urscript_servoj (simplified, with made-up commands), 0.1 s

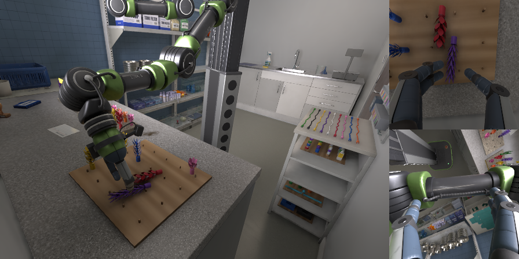R joints 0 79 129 0 111 0, 258 -221 1550, 0 0 -100, 100 0 0, 126, tips 0 -75 146, 12 74 147, -12 74 147. L joints 33 45 46 -41 -87 -110, 554 627 990, -17 -5 -98, -28 96 0, 39, tips 0 28 145, 12 -27 147, -12 -27 147. Torso joints 745. Base. Camera 558 1020 1324, -40 -80 -45, -91 41 6
right: servoj([0.0079, 1.3874, 2.2591, 0.0056, 1.9399, -0.0039])
right: rq_move(0)
right: set_thumb([0.000, -0.075, 0.146])
right: set_index([0.012, 0.074, 0.147])
right: set_middle([-0.012, 0.074, 0.147])
left: servoj([0.5834, 0.7784, 0.8023, -0.7112, -1.5164, -1.9190])
left: rq_move(177)
left: set_thumb([0.000, 0.028, 0.145])
left: set_index([0.012, -0.027, 0.147])
left: set_middle([-0.012, -0.027, 0.147])
set_torso([0.745])
set_base([0.000, 0.000, 0.0000])

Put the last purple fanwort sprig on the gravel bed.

right: servoj([0.0060, 1.3874, 2.2592, 0.0046, 1.9397, -0.0026])
left: servoj([0.5832, 0.7797, 0.7937, -0.7119, -1.5090, -1.9127])
left: set_thumb([0.000, 0.029, 0.145])
left: set_index([0.012, -0.028, 0.147])
set_base([0.000, 0.000, -0.0001])
